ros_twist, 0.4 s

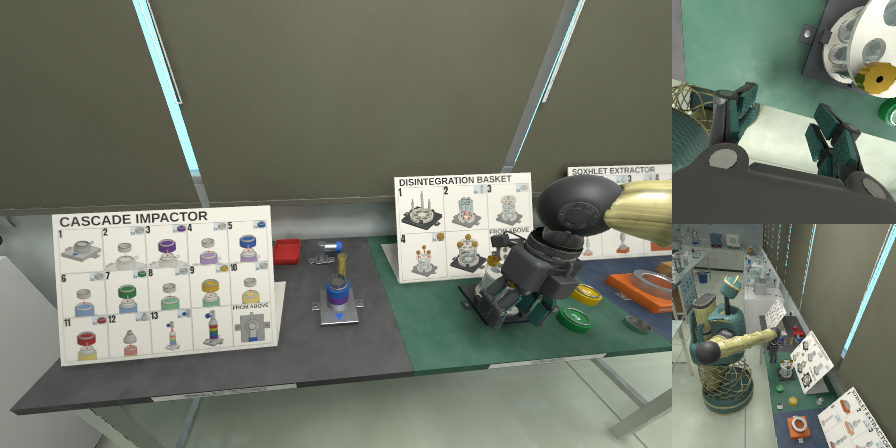R 470 -282 103, 1 2 -100, 23 -97 -2, 74. Base. Camera 140 11 472, 85 12 -51, 14 -99 0

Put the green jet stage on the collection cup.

twist: {linear: {x: -0.021, y: -0.188, z: -0.017}, angular: {x: 0.00, y: 0.00, z: 0.00}}
gripper: {position: 0.074}
cmd_vel: {linear: {x: 0.000, y: 0.000}, angular: {z: 0.000}}
